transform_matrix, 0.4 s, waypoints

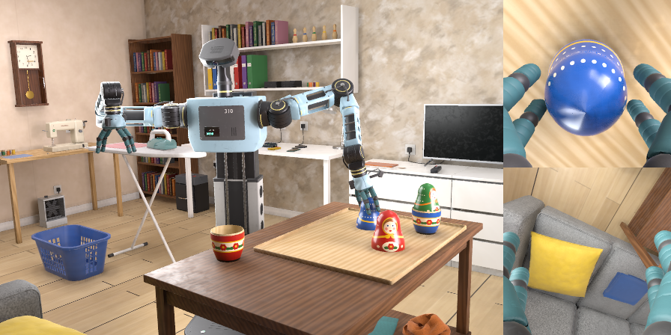R 391 -338 1105, 0 0 -100, 0 100 0, 112, tips 19 -66 131, 19 66 131, -19 66 131, -19 -66 131. L 154 597 845, -9 27 -96, 95 32 0, 79, tips 19 47 131, 19 -48 131, -19 -47 131, -19 47 131. Base. Camera 2094 619 1339, -96 -24 -17, -24 97 -3
right matrix: -1.000 0.000 -0.002 0.391 0.000 1.000 0.000 -0.338 0.002 0.000 -1.000 1.105; gripper: 0.112; thumb: 0.019 -0.066 0.131; index: 0.019 0.066 0.131; middle: -0.019 0.066 0.131; ring: -0.019 -0.066 0.131
left matrix: -0.307 0.948 -0.087 0.154 0.910 0.319 0.266 0.597 0.279 0.002 -0.960 0.845; gripper: 0.079; thumb: 0.019 0.047 0.131; index: 0.019 -0.048 0.131; middle: -0.019 -0.047 0.131; ring: -0.019 0.047 0.131
base: 0.000 0.000 0.000

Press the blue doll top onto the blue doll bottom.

right matrix: -1.000 0.000 -0.001 0.391 0.000 1.000 0.000 -0.338 0.001 0.000 -1.000 1.105
left matrix: -0.307 0.948 -0.087 0.154 0.910 0.319 0.266 0.597 0.280 0.002 -0.960 0.845; gripper: 0.061; thumb: 0.019 0.039 0.131; index: 0.019 -0.038 0.131; middle: -0.019 -0.038 0.131; ring: -0.019 0.039 0.131
